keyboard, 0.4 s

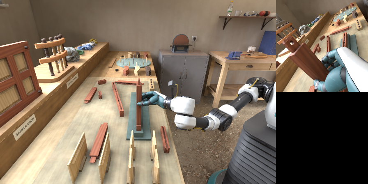R 13 380 668, -94 33 6, 6 -3 100, 34, tips 15 23 124, 21 72 125, 5 73 125, -13 73 122, -27 71 109. Base. Camera 598, 0 44 90, 100 -1 0

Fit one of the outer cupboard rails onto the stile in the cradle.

> z7 thumb -1 -28 7 index 0 15 2 middle 1 12 2 ring 0 9 1 little 0 4 0
